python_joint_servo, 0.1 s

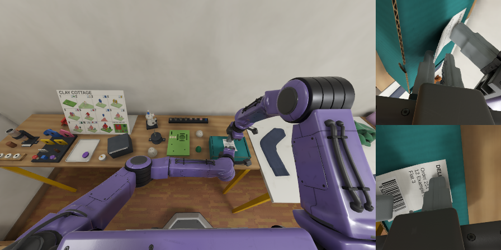R joints 123 1 -4 90 26 -36 -95, 542 -257 884, 5 10 -99, 100 -5 4, 0. L joints 55 -8 84 79 -21 70 -14, 471 -249 896, 72 -46 -52, 57 -3 82, 14. Torso joints 808. Base. Head -1 50. Camera 126 -1 1520, 65 -1 -76, -1 -100 0
right.servo_j([2.144, 0.020, -0.070, 1.574, 0.457, -0.637, -1.660])
right.gripper.move(0.000)
left.servo_j([0.960, -0.141, 1.467, 1.371, -0.364, 1.216, -0.249])
left.gripper.move(0.014)
torso.move(0.808)
base.move(0.000, 0.000, 0.000)
head.move(-0.014, 0.868)

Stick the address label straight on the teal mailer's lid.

right.servo_j([2.129, 0.025, -0.068, 1.564, 0.457, -0.638, -1.663])
left.servo_j([0.956, -0.131, 1.460, 1.426, -0.388, 1.273, -0.262])
